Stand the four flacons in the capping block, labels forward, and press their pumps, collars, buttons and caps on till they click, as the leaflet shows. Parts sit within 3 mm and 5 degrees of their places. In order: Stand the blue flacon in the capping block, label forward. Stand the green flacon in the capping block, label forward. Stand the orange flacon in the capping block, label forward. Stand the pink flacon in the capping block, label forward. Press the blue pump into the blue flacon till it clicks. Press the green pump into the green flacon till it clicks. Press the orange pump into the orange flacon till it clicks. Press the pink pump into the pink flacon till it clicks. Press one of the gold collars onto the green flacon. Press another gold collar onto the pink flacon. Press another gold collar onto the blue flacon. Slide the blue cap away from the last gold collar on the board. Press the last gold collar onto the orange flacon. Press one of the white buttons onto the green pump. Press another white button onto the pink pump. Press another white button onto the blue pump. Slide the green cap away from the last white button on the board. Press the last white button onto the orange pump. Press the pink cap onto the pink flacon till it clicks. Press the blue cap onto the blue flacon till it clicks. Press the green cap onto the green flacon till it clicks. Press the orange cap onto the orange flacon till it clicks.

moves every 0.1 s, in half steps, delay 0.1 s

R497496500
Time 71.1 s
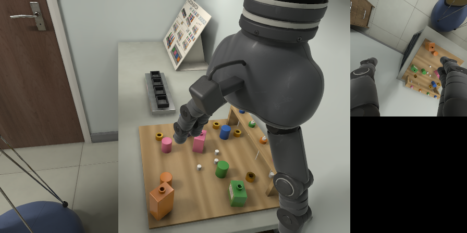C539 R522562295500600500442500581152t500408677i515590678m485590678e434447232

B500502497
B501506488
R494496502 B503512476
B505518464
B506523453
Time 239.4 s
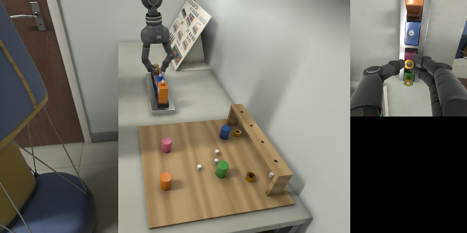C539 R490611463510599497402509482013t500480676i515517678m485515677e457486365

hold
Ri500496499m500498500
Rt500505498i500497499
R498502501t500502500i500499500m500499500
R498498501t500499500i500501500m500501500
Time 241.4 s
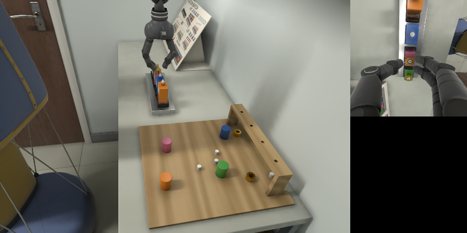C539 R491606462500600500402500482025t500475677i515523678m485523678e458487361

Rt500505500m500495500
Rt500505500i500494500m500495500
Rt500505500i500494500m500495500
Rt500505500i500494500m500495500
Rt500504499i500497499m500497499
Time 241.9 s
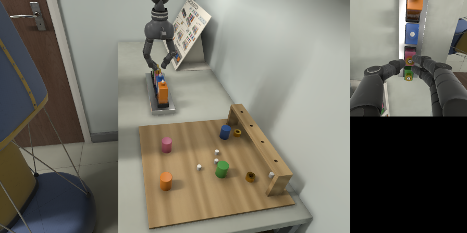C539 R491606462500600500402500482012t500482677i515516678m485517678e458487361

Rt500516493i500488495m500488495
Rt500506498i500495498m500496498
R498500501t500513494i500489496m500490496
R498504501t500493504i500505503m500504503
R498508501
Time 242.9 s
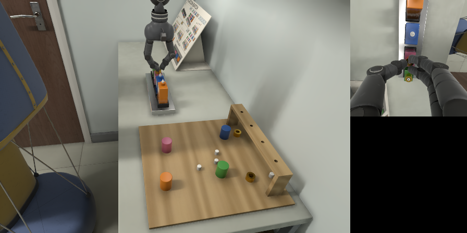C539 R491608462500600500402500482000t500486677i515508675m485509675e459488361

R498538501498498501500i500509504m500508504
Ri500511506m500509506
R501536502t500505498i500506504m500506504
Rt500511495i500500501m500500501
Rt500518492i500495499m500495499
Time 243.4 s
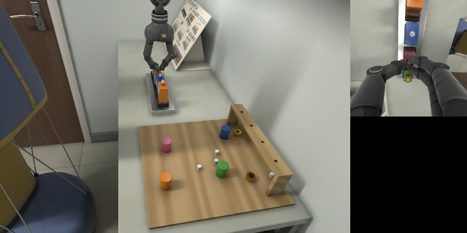C539 R490608462499600500402499481000t500486676i515508674m485508674e460489362

R501534502t500518492i500493499m500493499
R501522502t500507496i500499501m500499501
R498512501t500492501i500511504m500509504
R498504501t500482503i500519505m500516505e499496498
R500492500t500480503i500521505m500519505e496492498
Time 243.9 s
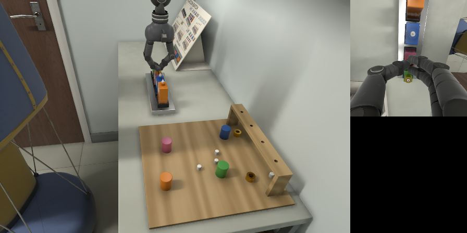C539 R491608463499600500402499481000t500490673i515508673m485509673e460489362

R497472497499502498500i500521505m500520505e489484494
R501452489499506498500t500495501i500517504m500516504e485476486
R515440468500512500500i500504501m500504501e485472468
R531444444500518500500i500498500m500498500
R546470422500526500500i500495499m500495499
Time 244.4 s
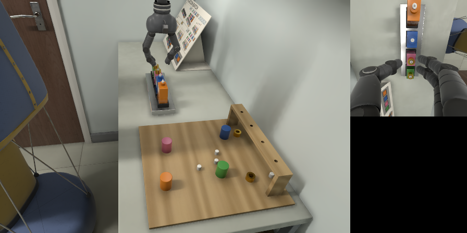C539 R494598457500600500401500487035t500473677i515530679m485530679e456483358

R554494410500532500500
R554510407500532500500
R553516406499532498500
R553514408497532500500e507518441
R553514408497532500500e505518445
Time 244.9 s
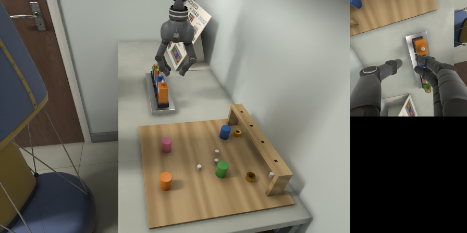C539 R508598433500600501401500516031t500473677i515526678m485526678e457486339

R553516411499532498500e505522442
R553516408499532498500e505524442
R554514407500532500500e505524448
R554514407499532498500
R553516408499532498500
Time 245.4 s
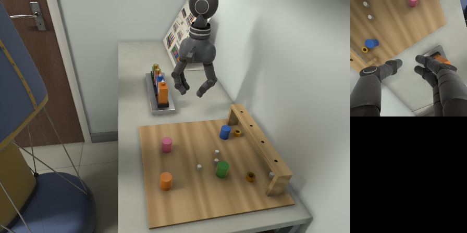C539 R523602407499600501411499545031t500473677i515526678m485526678e458491322

R553516408497532500500
R554514410497532500500
R554512410499532498500e502524463
R551514410499532498500e502524466
R553514408499532498500e505526469
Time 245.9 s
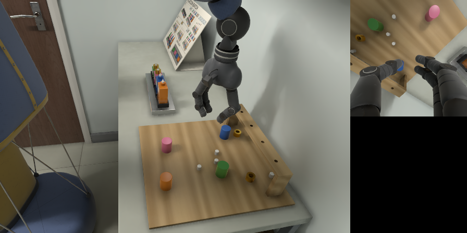C539 R538607381499600501428499570031t500473677i515526678m485526678e458497310

R554514410499532498500
R554514410499532498500
R553518408499532498500
R551522413499530498500
R545532424499526498500
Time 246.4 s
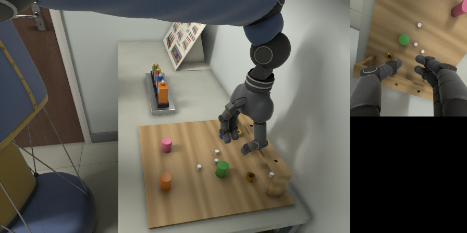C539 R554613353499600501455499589031t500473677i515526678m485526678e459506300

R534542441497520500500e514536495
R519542464497512500500
R509532486499506498500
R502520496
R498508501
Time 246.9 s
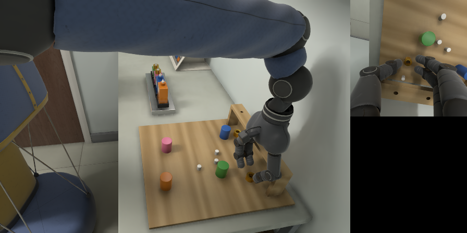C539 R560623343499600501465499594031t500473677i515526678m485526678e462513299

R497502503499500498500
R497500503
hold
hold
R498498501
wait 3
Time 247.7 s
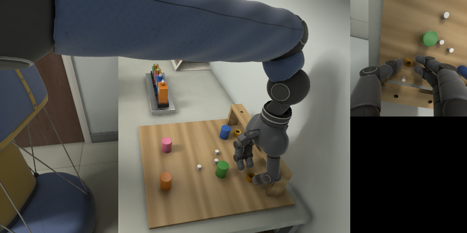C539 R560624343500600500465500594031t500473677i515526678m485526678e462513298

hold
hold
R497496503
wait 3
R497508503t500506500i500495500m500495500
R495520504
R497522503t500506500m500495500
R498514501t500506500i500495500m500495500
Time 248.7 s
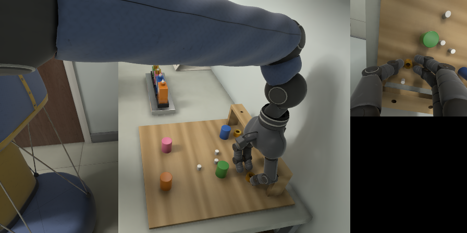C539 R559627344500600500465500594022t500478677i515522678m485522678e462515298

R498504501t500506500i500495500m500495500
R497500503t500501500i500495500m500499500
Rt500499499i500495500m500500499
Ri500495500m500500499
Ri500495500
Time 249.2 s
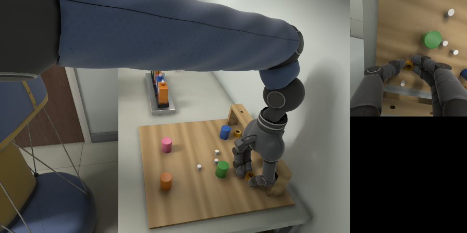C539 R559628344500600500465500594016t500480677i515516678m485521678e462516297

Ri500495500
Ri500495500
Ri500495500
Rt500501500i500499500
Rt500504499i500499499m500497499
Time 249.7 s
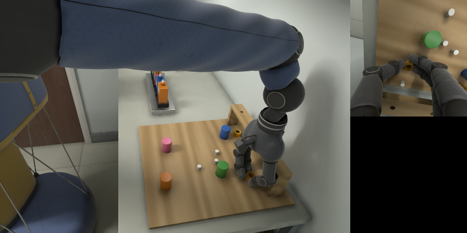C539 R559629344500600500465500594013t500479676i515509678m485521678e462516297

R498496501499502498500t500507498i500497498m500495499
Rm500494498
Rt500506498i500496498m500493498
Rm500492498
hold
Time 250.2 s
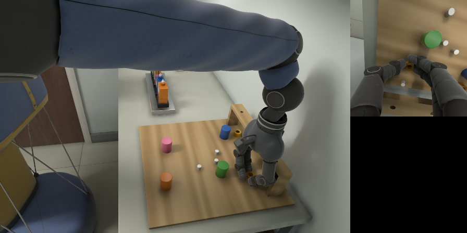C539 R559628344500600500466500594009t500482676i515505676m485521678e462516297

Ri500499500
hold
R498492504
R494472511500496500500
R486448520500492500500
R469438543500484500500e488460513
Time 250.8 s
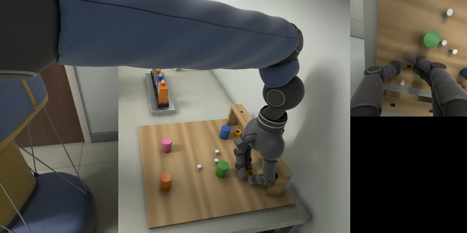C539 R559625345500600500464500593008t500482676i515504676m485521678e461513297

R452440569500474500500
R442450586500466500500
R440464590501464502500
R439472591500462503500
R437472592500462503500e495470534
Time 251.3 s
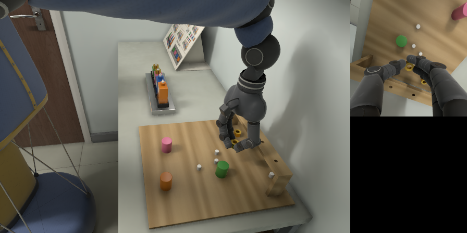C539 R547613362501600500443500582008t500482676i515504676m485521678e458503300

R436470594501462502500e495468534
R436470594501464502500e496472535
R437470592500464500500
R437474592500462500500
R437472592501462502500m500491497
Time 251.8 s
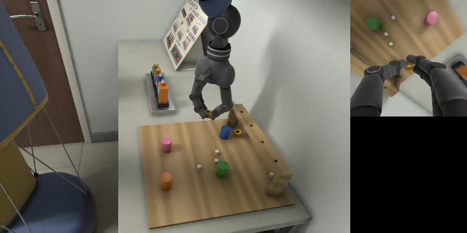C539 R530606387501600500418501557008t500482676i515504676m485521678e456494310

R439472591501464502500
R439470594501464502500e497474551
R437470592501464502500e495472555
R436472594501462502500e495474555
R437472592501462502500
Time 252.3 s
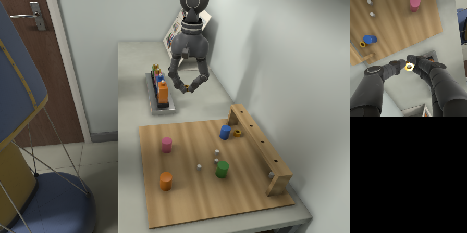C539 R514598412501600500403501526008t500482676i515504676m485521678e454486323

R439472591501464502500
R437478589501464502500
R442492583500466500500
R453508571500472500500
R468524549501482502500e509508535
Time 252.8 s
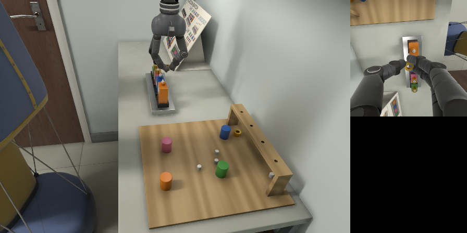C539 R498593436501600500400501491008t500482676i515504676m485521678e453480338

R483532526501490502500e513514518
R492522507
R497510503
R497502503
R497500503
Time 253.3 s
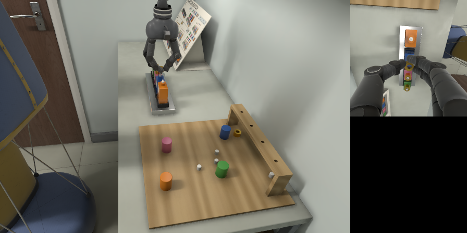C539 R494599442500600500402500482008t500482676i515504676m485521678e455481344

hold
hold
hold
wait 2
R498510504
R498524504
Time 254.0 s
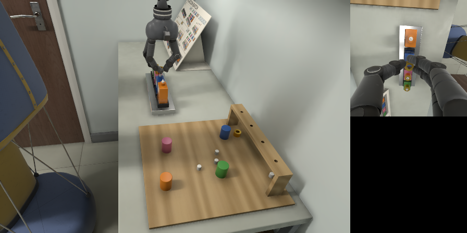C539 R494600443500600500402500482008t500482676i515504676m485521678e455482343

R498530504
R500528503
R498520501
R496516501
R497510503
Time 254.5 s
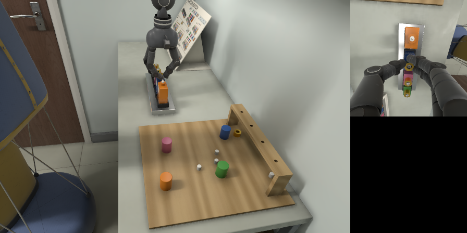C539 R494607443500600500402500482008t500482676i515504676m485521678e458486344

hold
R498500501
hold
Rt500509497i500497499m500488496
Rt500521491i500488494m500479492
Rt500534481i500478487m500468485
Rt500536479i500479487m500465483
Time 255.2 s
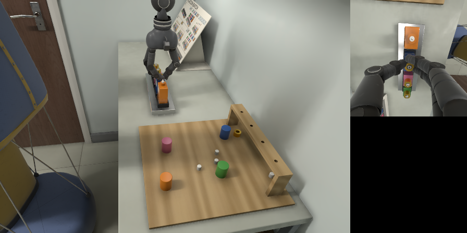C539 R494608443500600501402500482003t500484675i515498673m485521678e458487344

R497502503m500463482
R497508503i500486491
R498512501t500533481
R498516501
R498520501497500500500
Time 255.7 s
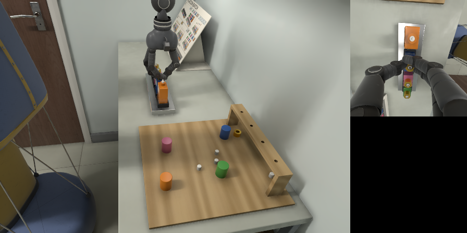C539 R494608443500600501402500482000t500486674i515494671m485522678e459487344

Rt500535479m500465484
hold
hold
R496522501
R496528501
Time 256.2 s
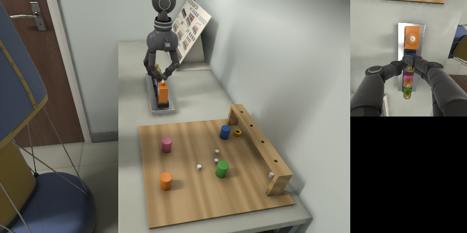C539 R494609443499600501402499482000t500487674i515494671m485523678e459488344

R497530500
R498534501
hold
hold
R496522501t500526486i500489494m500472491
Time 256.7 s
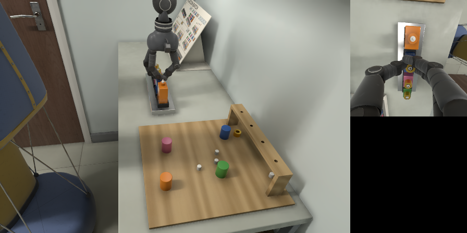C539 R494609443498600501402498482000t500487674i515494671m485523676e460489344

R496512501t500509496i500496498m500490498
R496506501t500499500i500501500m500500501
R496500501t500498500i500502500m500502500e494492505
R496498501t500498500i500503500m500503500
Rt500497500i500504501m500504500
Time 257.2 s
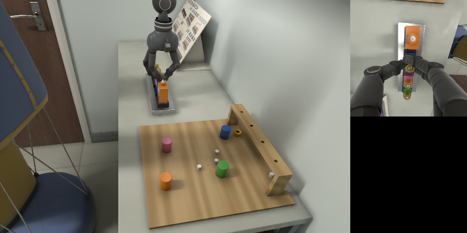C539 R494609443499600500402499482004t500484675i515495671m485525677e459488344

Rt500495501i500519505m500506501
Rt500494502i500523506
Ri500521505m500501501
Rt500496501i500515503m500497500
Ri500513503m500494500
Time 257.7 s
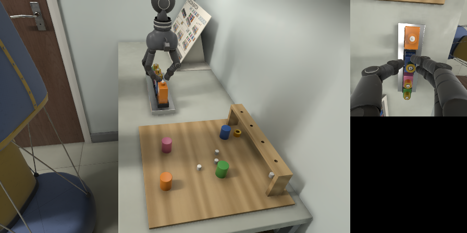C539 R494608443500600500402500482023t500477676i515516675m485529678e458487345

Ri500512503m500494500
Ri500511503
Ri500510504m500496500
Ri500509504
Ri500509504m500496500
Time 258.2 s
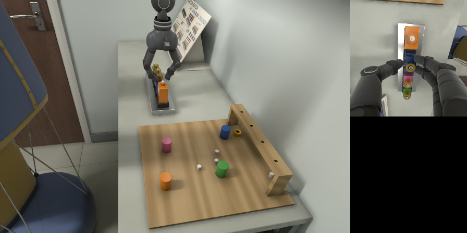C539 R494608443500600499402500482026t500475676i515523677m485525678e458487345

hold
Rm500496499
R498500501i500497499m500499499
Ri500493498
hold
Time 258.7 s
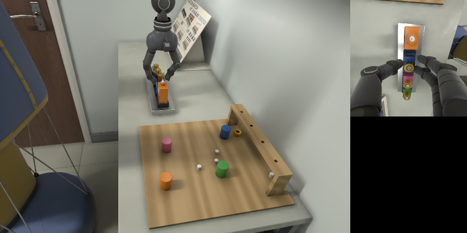C539 R494609443500600500402500482028t500475676i515529680m485523678e458487345

hold
hold
Rm500500501
hold
R498500501
hold
